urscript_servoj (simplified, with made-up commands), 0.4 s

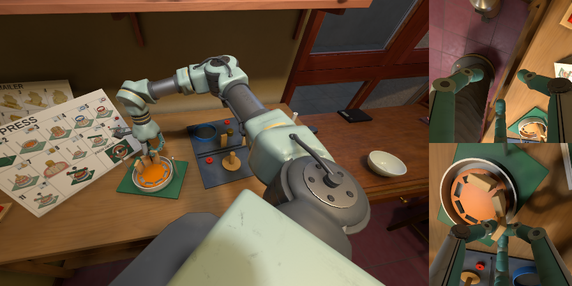R joints 95 37 -106 86 -107 93 -106, 538 -219 94, -8 6 -100, 57 -81 -9, 5, tips 0 -13 145, 5 8 142, -6 8 143. L joints 96 54 -82 106 -128 126 19, 472 295 218, 0 0 -100, 98 18 0, 60, tips 0 38 147, 33 -19 147, -33 -19 146. Torso joints 370. Base. Head -49 46. Camera 79 -60 586, 45 -53 -72, -76 -65 0
right: servoj([1.6541, 0.6505, -1.8516, 1.5050, -1.8713, 1.6167, -1.8565])
right: rq_move(246)
right: set_thumb([0.000, -0.013, 0.145])
right: set_index([0.005, 0.008, 0.142])
right: set_middle([-0.006, 0.008, 0.143])
left: servoj([1.6681, 0.9389, -1.4363, 1.8485, -2.2332, 2.1905, 0.3351])
left: rq_move(147)
left: set_thumb([0.000, 0.038, 0.147])
left: set_index([0.033, -0.019, 0.147])
left: set_middle([-0.033, -0.019, 0.146])
set_torso([0.370])
set_base([0.000, 0.000, 0.0000])
set_head([-0.8569, 0.8025])

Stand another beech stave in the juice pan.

right: servoj([1.6532, 0.6617, -1.8620, 1.5926, -1.9434, 1.5792, -1.7496])
right: rq_move(202)
right: set_thumb([0.000, 0.017, 0.124])
right: set_index([-0.023, -0.013, 0.114])
right: set_middle([0.023, -0.013, 0.114])
left: set_thumb([0.000, 0.039, 0.147])
set_base([0.000, 0.000, 0.0002])
